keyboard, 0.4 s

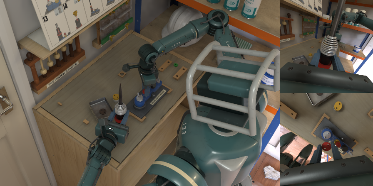R 66 1088 946, 1 100 -1, -24 1 97, 30. L -31 1012 768, 31 9 95, 95 0 -31, 35. Base. Camera 2101, 3 76 65, 100 -4 0

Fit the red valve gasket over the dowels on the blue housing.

R> a9 e1 x8 L> x9
